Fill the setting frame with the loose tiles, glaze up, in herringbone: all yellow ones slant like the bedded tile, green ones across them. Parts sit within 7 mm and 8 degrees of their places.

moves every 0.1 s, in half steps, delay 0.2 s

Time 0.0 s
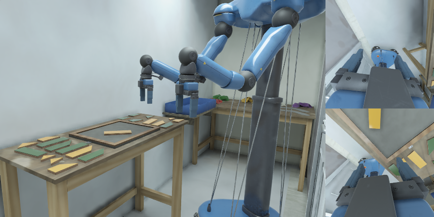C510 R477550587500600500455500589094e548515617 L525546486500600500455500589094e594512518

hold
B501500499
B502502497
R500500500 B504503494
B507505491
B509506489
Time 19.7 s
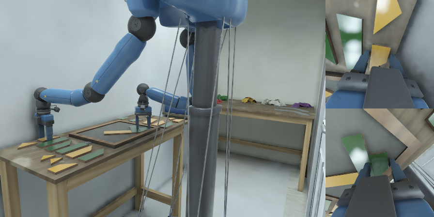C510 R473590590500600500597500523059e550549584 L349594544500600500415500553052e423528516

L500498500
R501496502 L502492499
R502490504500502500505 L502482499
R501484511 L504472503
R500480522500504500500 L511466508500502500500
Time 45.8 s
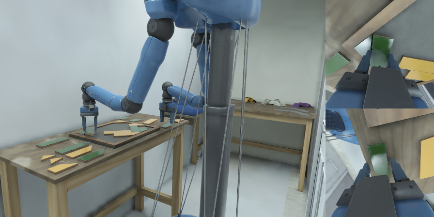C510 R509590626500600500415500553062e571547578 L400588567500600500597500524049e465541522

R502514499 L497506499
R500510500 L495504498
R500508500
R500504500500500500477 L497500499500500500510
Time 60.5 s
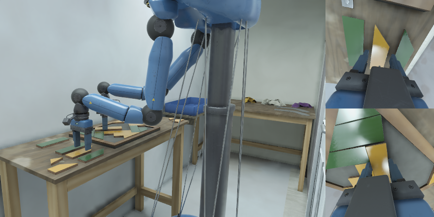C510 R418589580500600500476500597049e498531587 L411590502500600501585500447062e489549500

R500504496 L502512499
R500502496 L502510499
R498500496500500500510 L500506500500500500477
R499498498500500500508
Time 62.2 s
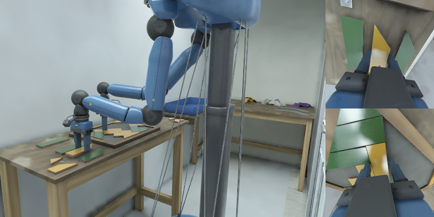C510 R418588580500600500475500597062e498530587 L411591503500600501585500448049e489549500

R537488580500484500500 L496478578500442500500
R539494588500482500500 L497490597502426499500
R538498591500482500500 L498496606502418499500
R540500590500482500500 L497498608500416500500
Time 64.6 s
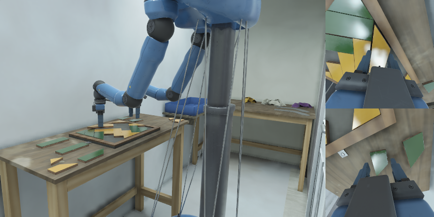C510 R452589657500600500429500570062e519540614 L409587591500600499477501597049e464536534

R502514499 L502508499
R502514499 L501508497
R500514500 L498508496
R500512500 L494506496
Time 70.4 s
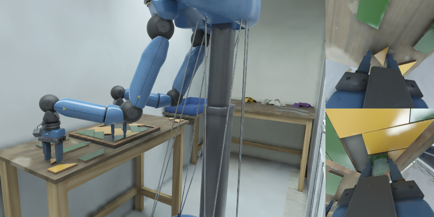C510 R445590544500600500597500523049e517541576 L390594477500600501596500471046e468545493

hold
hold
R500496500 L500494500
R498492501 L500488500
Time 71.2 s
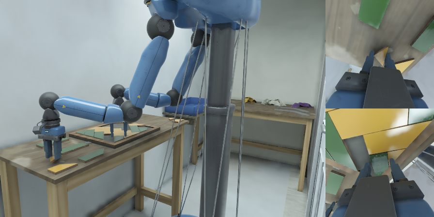C510 R445588546500600500597500522057e517541576 L390591477500600501596500471033e467545493

R488486593500514500500 L511476573500452500500
R487492609500518500500 L514486598500436500500
R485496619500518500500 L518494614502426499500
R486498621502518499500 L519498620502420499500
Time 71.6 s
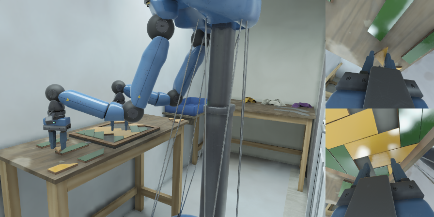C510 R442584566500600500599500512062e518542584 L392584492499600500600501506033e470546498

R486500621502520499500 L519500624502416499500
R485500619501520502500 L519500624502416499500
R485500619501518502500 L519500624502416499500
R485500619502518499500 L517500625501416502500
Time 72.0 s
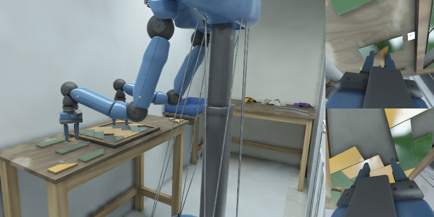C510 R439584589500600499600500499062e517542590 L396584516499600500582501557033e473546503

R483498620502518499500 L517500625501416502500
R483498620501520502500 L520500626502416499500
R485498619501520502500 L520500626502416499500
R485500619502518499500 L517498625502416499500
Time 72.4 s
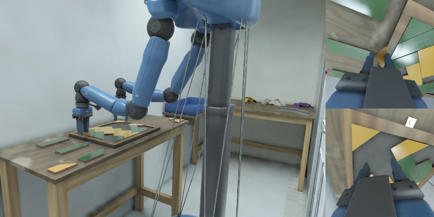C510 R436584616500600500599500485062e513540599 L400584543499600499532501595033e472546511

R485500619502518499500 L517498625503416501500
R486500621500518500500 L518500627501414502500
R487502618501518502500 L518504623500416500500
R486506612503518501500 L516506619502420499500
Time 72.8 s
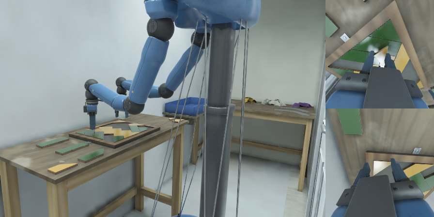C510 R433584642501600499595499470062e507534610 L405584571499600499469501595033e468542522

R488510597502516499500 L515508604503430501500
R489512577500512500500 L511508581503446501500
R493510550501508502500 L507508555503462501500
R496508524 L502506528500480500500
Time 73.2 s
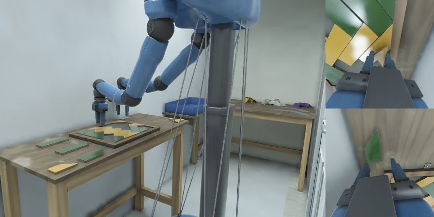C510 R429587668501600499591499458062e497521627 L409586597500600499420501561033e462534538

R497504508503502501500 L501502511500492500500
hold
hold
hold
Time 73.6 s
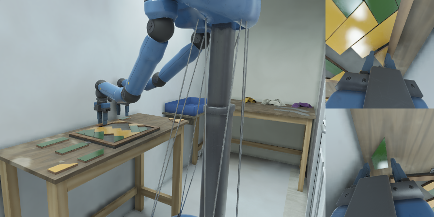C510 R429588671500600500590500456062e496519629 L409587601500600499415501552033e462532541

hold
R502502499 L500500500
R502506499 L500502500
R500508500 L500504500
R500510500 L500506500
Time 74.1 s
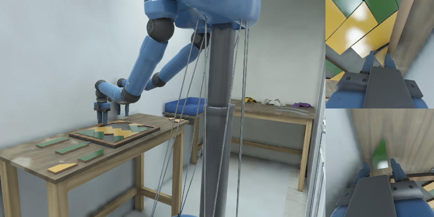C510 R429588671500600500590500456062e496519629 L409587601500600499415501553033e462532541

R499514498 L500508500
R501516497 L500508500
R500514500 L499508498
R500512500 L498508496
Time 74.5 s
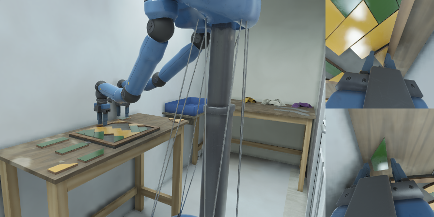C510 R429591671500600500590500456062e495518629 L409589601500600499415501553033e462532541

R500508500 L496504495
R500504500500500500477 L496500495500500500510
L496498497500500500509
R500500500
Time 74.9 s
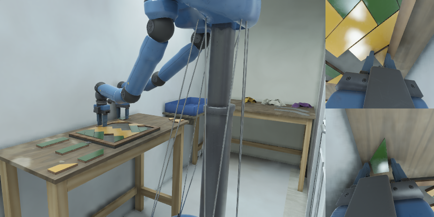C510 R429594671500600500590500456062e495517629 L408590600500600499415501553033e461532541

hold
hold
hold
hold
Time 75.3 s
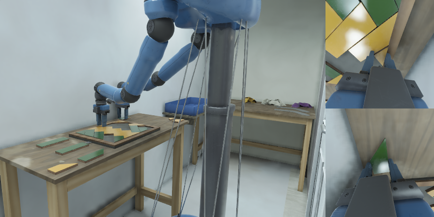C510 R429594671500600500590500456049e495517629 L408590600500600499415501553033e461532541

hold
hold
R502492499 L500494500
R502484499 L499490498500500500520
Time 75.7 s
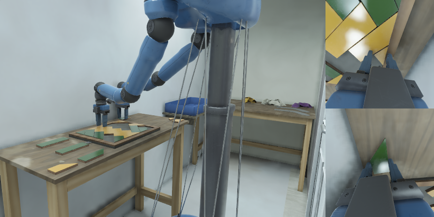C510 R429594671500600500590500456049e495517629 L408590600500600499415501553042e461532541

R498472496 L494484487
R497464490500496500500 L485480474
R496464473500492500500 L470478452
R491468455500486500500 L458480432
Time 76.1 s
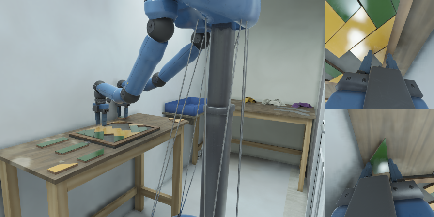C510 R429590671500600500590500456049e496518629 L407588599500600499415501553044e461532541

R488480435500480500500 L447488415
R485490418500474500500 L440494405
R485496410499472498500 L435498400
R483498406499472498500 L435498400
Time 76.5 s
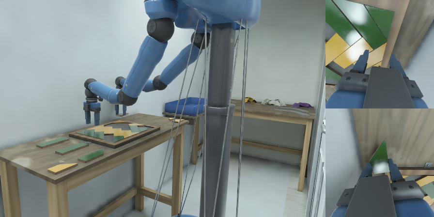C510 R427584659500600500595500468049e497523623 L397584583500600499415501553062e458534534

R483500406500470500500 L435500400
R483500406498470501500 L435500400
R485500405498470501500 L436500402
R484500403500470500500 L436500402
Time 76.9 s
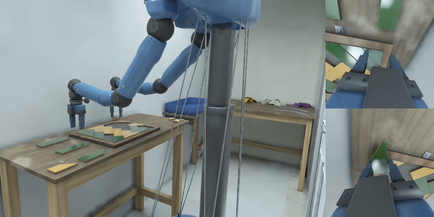C510 R423584638500600501599500490049e498528613 L382584561500600499415501553062e453534525

R484504408500472500500 L440506405501500502500
R483508415500474500500 L443510410
R486510431500478500500 L453512427
R491508449498484501500 L466512448
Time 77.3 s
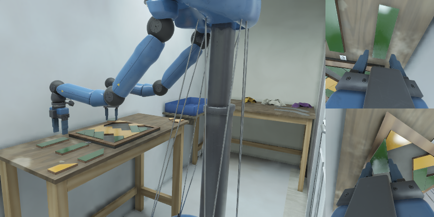C510 R419585618500600501599500512049e498529604 L368585539500600500415500553062e446532517

R497506470498490501500 L481510469500500500500
R498504487 L491504487
R500502496 L497502495
hold
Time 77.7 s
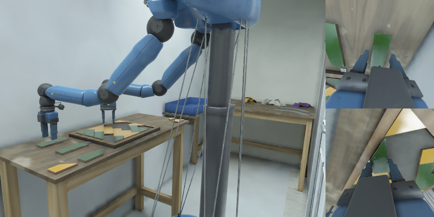C510 R417587608500600500597500523049e497529599 L361588529500600500415500553062e440528513

hold
hold
R500500500 L503502501
R500502500 L501504502
R500504500 L501508502
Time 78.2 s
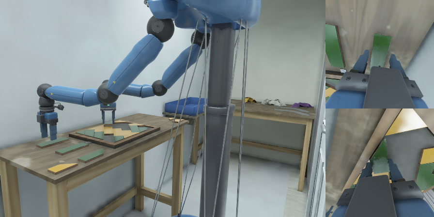C510 R417587607500600500597500523049e497529599 L361588529500600500415500553062e439528512

R500504500 L500512500
R500506500 L502514499
R502508499 L502514499
R502508499 L500514500
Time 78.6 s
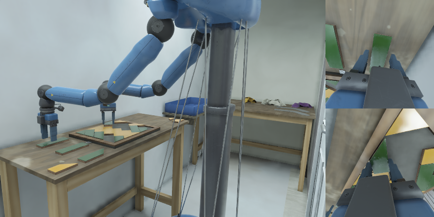C510 R417588608500600500597500523049e496529599 L361590529500600500415500553062e439528512

R499506498 L500512500
R496502497 L500508500
R497500499500500500510 L500506500500498500477
R500500500500500500508 L500502500
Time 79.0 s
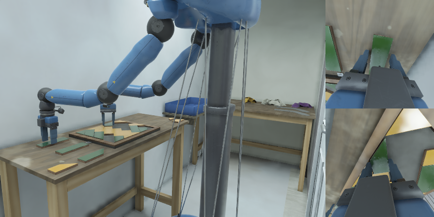C510 R417590607500600500597500523049e496529598 L361593529500600500415500553062e439528512

hold
hold
hold
hold
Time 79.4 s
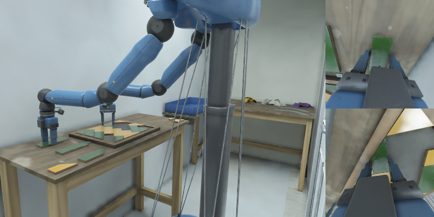C510 R416590607500600500597500523059e496529598 L361594529500600500415500552050e439528512

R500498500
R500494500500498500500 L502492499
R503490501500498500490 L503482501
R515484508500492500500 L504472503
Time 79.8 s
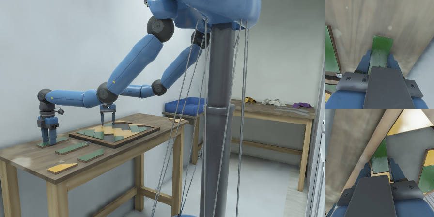C510 R416590607500600500597500523057e496529598 L361594529500600500415500552049e439528512

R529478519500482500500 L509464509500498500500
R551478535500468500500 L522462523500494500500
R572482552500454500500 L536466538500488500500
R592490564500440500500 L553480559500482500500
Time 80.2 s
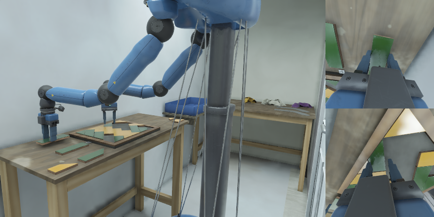C510 R419587609500600500595500530047e499531599 L362589530500600500414500551050e440529513

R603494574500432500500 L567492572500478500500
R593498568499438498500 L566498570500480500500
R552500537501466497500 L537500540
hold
